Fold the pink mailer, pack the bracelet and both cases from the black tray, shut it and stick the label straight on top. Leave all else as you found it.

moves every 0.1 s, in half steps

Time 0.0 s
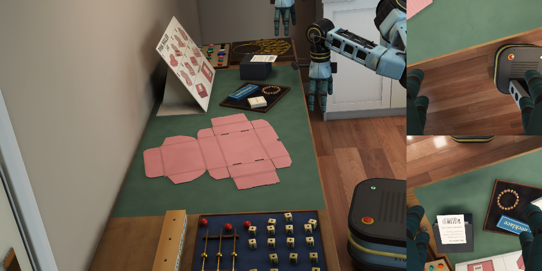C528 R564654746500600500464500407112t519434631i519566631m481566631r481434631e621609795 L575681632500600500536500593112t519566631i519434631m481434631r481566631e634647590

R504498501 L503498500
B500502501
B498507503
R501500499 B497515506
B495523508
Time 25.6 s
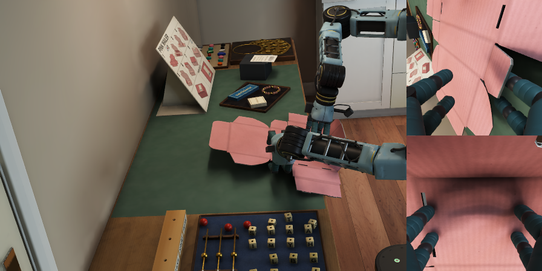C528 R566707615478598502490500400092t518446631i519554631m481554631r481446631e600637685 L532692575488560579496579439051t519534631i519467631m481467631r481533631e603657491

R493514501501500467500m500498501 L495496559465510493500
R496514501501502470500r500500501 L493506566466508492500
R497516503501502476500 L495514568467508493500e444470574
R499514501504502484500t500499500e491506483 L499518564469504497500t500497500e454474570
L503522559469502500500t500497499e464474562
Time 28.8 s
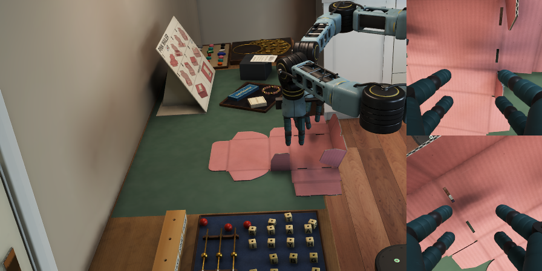C528 R563696626497599487444488418049t518467631i519533631m481533631r481467631e607636697 L547685588501599515490515402053t519535631i519466631m481466631r481535631e586635515

hold
R501496507497508500500 L511498506497500500500
R497492517492520500500 L523500514492500500500
R495480537483548500500 L551508534482500501500
R490470552475574497500 L575520552473500502500
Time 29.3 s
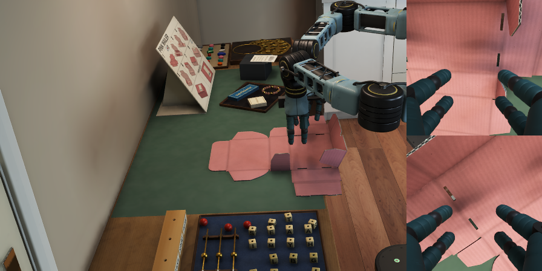C528 R562694629496598483434484426049t518467631i519533631m481533631r481467631e610636700 L550686591501599511490511401053t519535631i519466631m481466631r481535631e585634517

R489472554467592487500 L577542553475500503500
R489482545460600475500e550512544 L561564538482500501500
R486490534456602465500e544514535 L540582520
R480492528452604461500e544512532 L525586506
R476490530452606461500 L516576501
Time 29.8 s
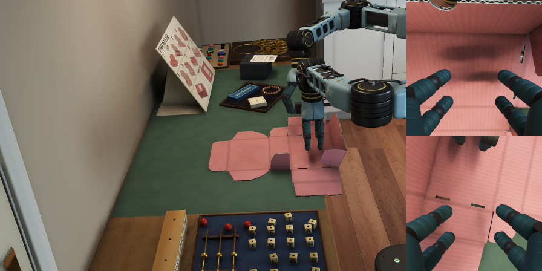C528 R559690638492592462402487488049t518467631i519533631m481533631r481467631e622638710 L562698598500600498490498400053t519535631i519466631m481466631r481535631e584638526

R473490535452608461500 L511558500
R470490541453604459500 L506542500
R466494540450598456500 L503530500
R461502534447590448500 L501520499i500499500m500499500
R455510531445582439500
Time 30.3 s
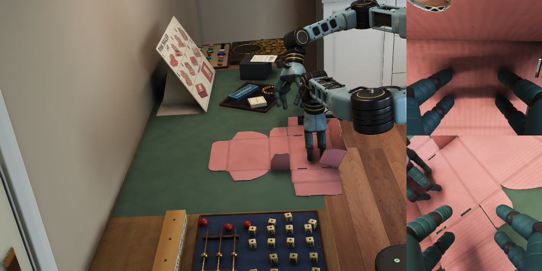C528 R552688646479576438430532563049t518467631i519533631m481533631r481467631e631641715 L564707599500600499490499400052t519535631i519467630m481467631r481535631e584642526

R451518533439578434500e497520497 Li500497501m500497501
R451524533437576432500e494522494 L501518496e499500504
R456532530443570438500
R463538526453560448500 Li500496502m500496501
R476540516469540466500
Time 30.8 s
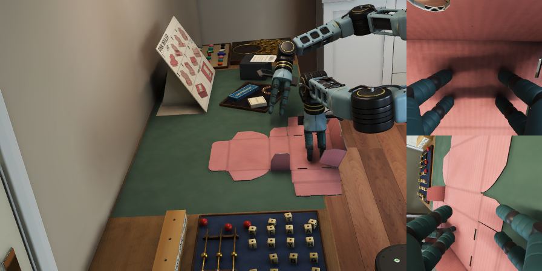C528 R542693653472555422496581559049t518467631i519533631m481533631r481467631e629647714 L564707599500600499490499400052t519535631i519467630m481467630r481535631e584642526

R484538504 Li500495502
R494526497494506494500 Lt500501500m500495501
hold
Li500494502r500501500
Lm500494502
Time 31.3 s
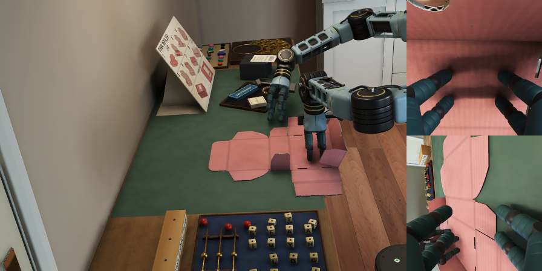C528 R540698653469552420507585552049t518467631i519533631m481533631r481467631e629650713 L564707599500600500490500400052t519535631i519467631m481466631r481535631e584642526

hold
hold
Li500493501
R497500500 Lt500501501m500493501
R496500499 Lr500502500
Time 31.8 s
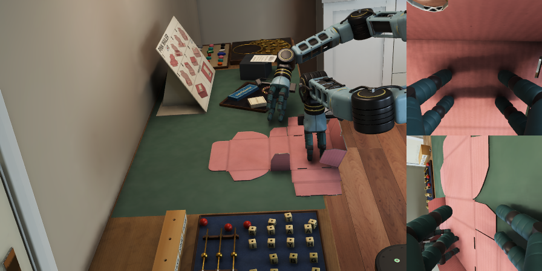C528 R540698653469552420507585553049t518467631i519533631m481533631r481467631e629650713 L564707599500600500490500400052t519535631i519466631m481466631r481535631e584642525

R496500499 Li500492501
Lr500501500
Lt500502500m500492500r500499500
L501520499i500492501r500499500
hold
Lt500503500
L501518499496500504500m500493501
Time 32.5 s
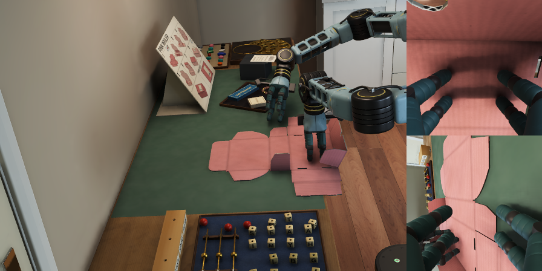C528 R539698653469552420507585553049t518467631i519533631m481533631r481467631e628650713 L563707598500600500490500400052t519534631i519466631m481464631r481536631e584642526

L503518500497500511500i500491501
L504516499497500520500
L504514499499500527500
R499504496 L506512497499500533500
R497510492 L506512497499500535500i500490501m500495501
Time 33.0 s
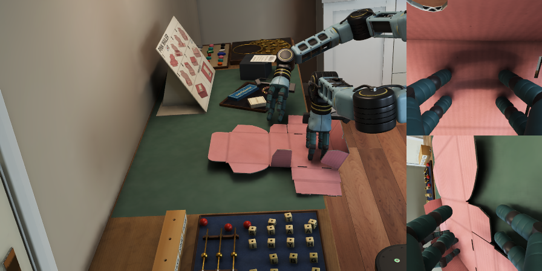C528 R539699653469552420507585553049t518467631i519533631m481533631r481467631e628650713 L564707598485599501490500400054t519535631i519466631m481464631r481535631e584640523

R494512480 L504512499499500533500t500502501
R494510469 L504510499499500527500
R494506458 L503510500497500520500m500496500
R493502451 L500510500t500501500i500491501m500497500
R497488458
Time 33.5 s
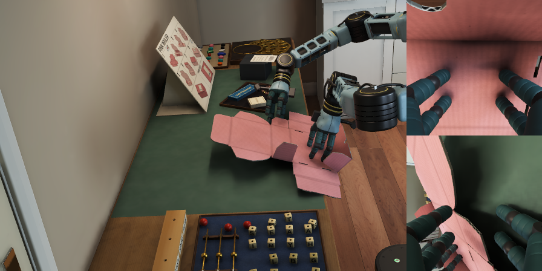C528 R538700646469552420507585553049t518467631i519533631m481533631r481467631e625651711 L565707598467594502490499400055t519536632i519465631m481463631r481535631e584639522

R504472473
R510460487503500500500 L497510500497498497500t500497499i500503500m500504500r500495500
R511456491507498499500e501466507 L496512501496498490500t500493499i500510499m500510499r500490499
R506462483513496496500e486466497 L494512500496498482500t500491499i500514498m500514498r500487498
R500470469523492491500e472464486 L492512497494498475500t500501500i500498500m500500501r500503500
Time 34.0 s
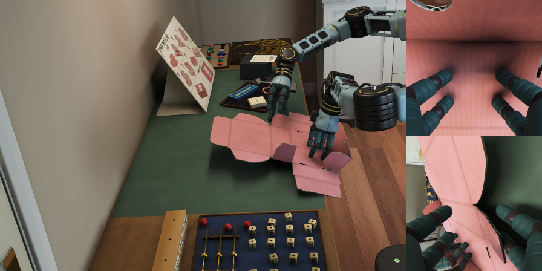C528 R539693642470555422507583556049t518467631i519533631m481534631r481467631e625646712 L565707599472596502490499400046t519531631i519469630m481467630r481528630e584639523

R493480453528490489500m500498500e449464469 L490514493494498469500t500505501i500495501m500497501r500508501
R486492443534488486500 L490516493494500466500t500506501i500492501r500509501
R481504436534490486500 L491518494496500467500t500506501i500492502m500497501
R480514435532492487500m500496500 L493520496494498472500i500492501m500497501r500503500
R484518436531494489500 L496520496494498480500t500506500i500492501r500503500
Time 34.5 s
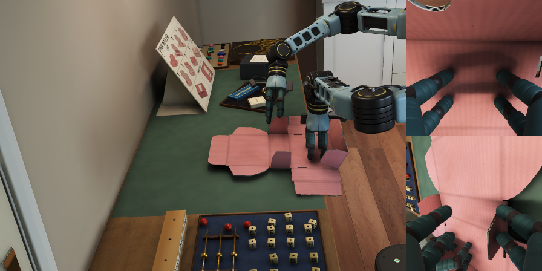C528 R536692630482574435510567574049t518467631i519533631m481535631r481467631e612639702 L564707599495600500490500401048t519533631i519468631m481466631r481534631e584641525

R488520438530498493500m500495500 Lt500506500i500491501
R493524445527500496500m500495500 Lt500506500i500490501m500497501r500501500
R496528451524500498500 L500518497497500500500
R497530466516500499500 L500518497t500503501i500490502
R498526476
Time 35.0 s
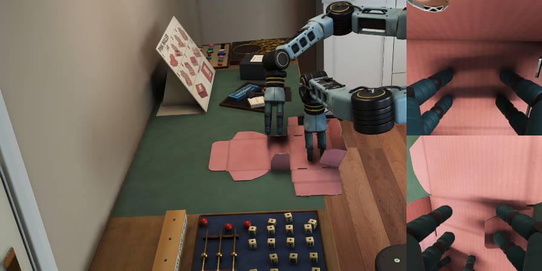C528 R535698619486586451511551585049t518467631i519533631m481532631r481467631e603635690 L564707599500600500490500400053t519537631i519467630m481465631r481535631e584642526

R499516487 Lt500502501i500489502m500498502r500500501
hold
Rm500500501 Li500489501
R500502500m500501500 Li500488501
Lt500502501
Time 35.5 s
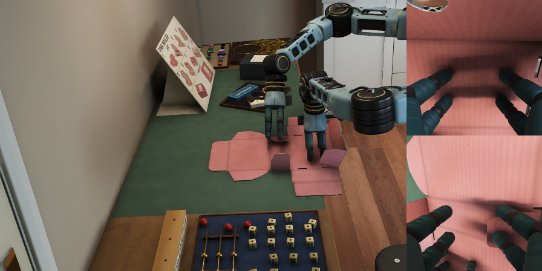C528 R535700618486586451511550586049t518467631i519533631m481531631r481467631e602636689 L564707598500600500490500400054t519536631i519466631m481464631r481535631e584642526

Rm500502500
Lt500501501i500489501r500499500
Lt500501500
R499502501m500503500
Lm500499500
Rm500503500
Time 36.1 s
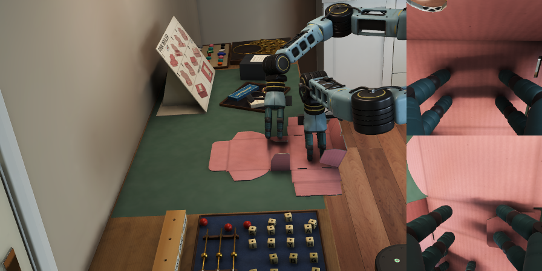C528 R535700618486586451511550586049t518467631i519533631m481532631r481467631e602636689 L564707598500600500490500401055t519536631i519464631m481464632r481535631e584642526

Rm500503500 Lr500500499
hold
Lt500501499i500490500m500500501
Lm500500501
R500492508 Lt499500499m500501500
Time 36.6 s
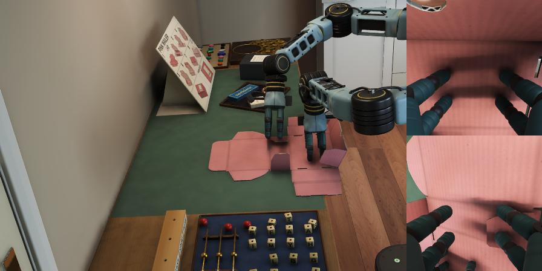C528 R535700618486586451511550586049t518467631i519533631m481534631r481467631e602636689 L564707598500600501490501401055t519536630i519464631m481464631r481535631e584642525

R503480520e509482511 Lt499500500
R504470538e516480521 Li500491501r500501501e500498511
R504470555m500501500
R506480565 Lt500499501
R505496572t500503500i500496500m500497500r500503500
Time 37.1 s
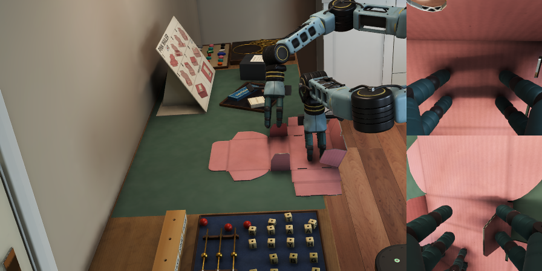C528 R536695628486586451511550586049t518467631i519533631m481534631r481467631e606633695 L564707598500600500490500401055t518536631i519464631m481464631r481535631e584641526

R482502564482492496500t500512500i500488500m500488500r500512500
R452498551459484493500i500488500
R432504531438484495500t500505500i500494500m500489500r500507500 Lt501499501
R431516516428490502500t500504500i500495500m500495500r500505500 Lm500502501
R450526490434498507500i500497499m500497499r500503499 Lt501498501
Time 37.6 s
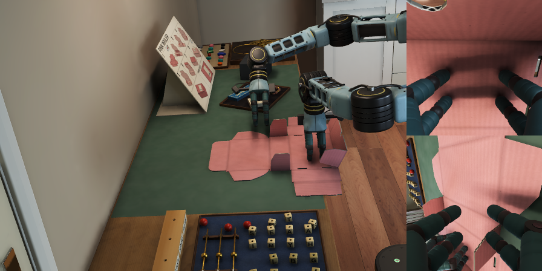C528 R525696636493563423506578563027t518478631i519522631m481522631r481478631e604646691 L563707598500600499489499401055t518536632i519464631m481464631r481535631e584641526

R476526465448502510500t500508498i500488497m500491497r500511497e490580459 Lt501498500i500492501
R503518460468502510500t500502499i500496499m500496499r500503499e514558494
R525506474486502511500t500499501i500501501m500500501r500499501e530536532
R537488489497500525500t500497501
R541472496503498542500 Lt500498500
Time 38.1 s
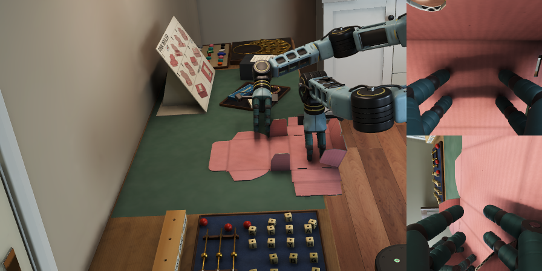C528 R527697630486547413495588548022t518480631i519519631m481519631r481481631e607657692 L563707598500600500489500401055t519536631i519464631m481464631r481535631e584641526

R541464496506496557500i500502500
R545464494506496562500 Lm500502501
R549468493506496565500
R554474494506496565500 Li500493501r500500499
R557480494506496562500m500497499 Li500494501m500503500
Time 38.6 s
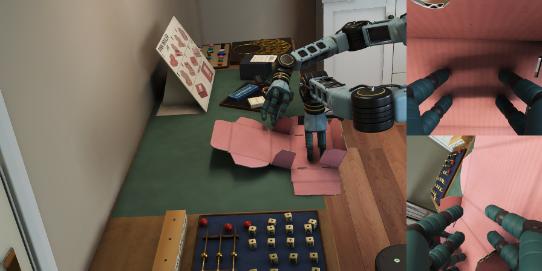C528 R537689629467540415454572552024t518480631i519520631m481524632r481480631e622658707 L564707599500600500489500401057t519535631i519463631m481465631r481535631e584641526

R557484494506498562500 Li500495501
R558492493507498561500m500494498e565506534 Li500496501
R558498493509498562500m500494498 Lm500503501r500500501
R558504493509498562500m500493498
R559510491506498562500 Li500497501
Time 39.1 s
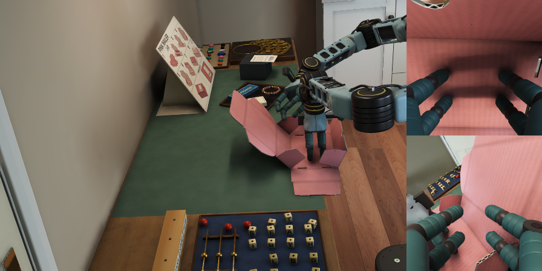C528 R548687628451526417426538555024t518480631i519520631m481522631r481480631e637660714 L564707599500600500489500401057t519535631i519463631m481464631r481535631e584641526

R558516490506498562500m500493498
R555522490506498562500e576576486 Li500498501
R549526493507498558500m500494499e580590470 Lt500497499
R542530497506500554500 Li500499500
R533530498506502545500 Lm500503500
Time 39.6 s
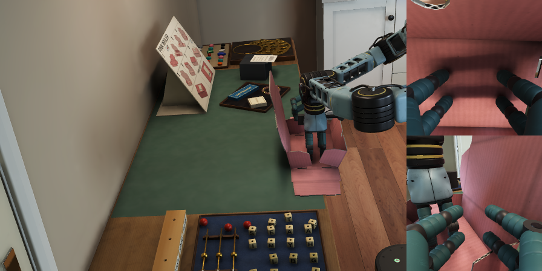C528 R559690626445507417416497555024t518480631i519520631m481518630r481480631e653675711 L564707599500600500489500401054t519533630i519463631m481465631r481536631e584641526

R525528500504502535500m500497500 Lt500501500m500503500
R514522500502500521500m500499500 Lt500502501i500499501r500499500
R506516500 Li500500501
R499512499499500501500m500501500
Rm500502500 Lt500502500
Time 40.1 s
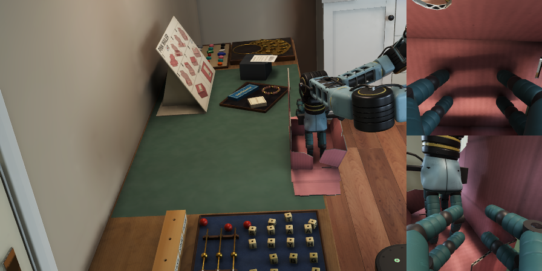C528 R562692627444501417418485555024t518480631i519520631m481516630r481480631e661683706 L564707599500600500490500401054t519534631i519464631m481465631r481536631e584641526

Li500500501
Rm500503501 Lt500497500i500503501m500505500r500496500
Rm500503501 L499504496t500488500i500512500m500513500r500488500
Rm500504501 L499486496m500512500
Rm500504501 L497458492t500495500m500511500r500488500
R499508499m500504501 L496426487t500497500i500505500r500494500
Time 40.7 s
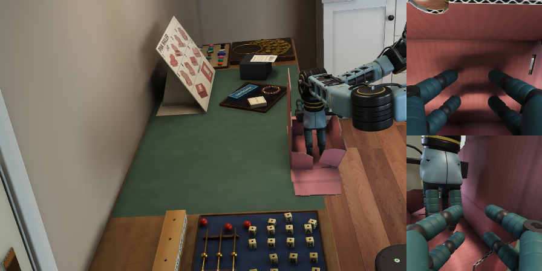C528 R562692627444501417418485555024t518480631i519520631m481519631r481480631e661683706 L563705598500600499490499400035t519524631i519473631m481475631r481526631e584640526

R501506499499500499500m500503501 L497408477t500500501i500502500m500501500r500499500
Rm500503501 L494404466t500495499i500506498m500506498r500495498
Rm500503501 L491422443t500499500i500503500m500501500r500499500
L488444421501500501500t500499500e521472431
L491470412501502504500
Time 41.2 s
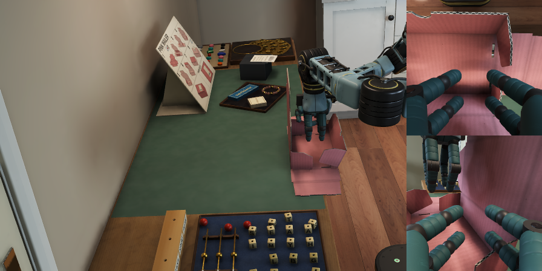C528 R562692627444501417418485555024t518480631i519520631m481521631r481480631e661683706 L561686587499600499490499401028t519522631i519477631m481479631r481522631e586632517

Rm500501500 L493490419503504506500
L496500445
Li500501500
hold
Rm500499500 L501502499
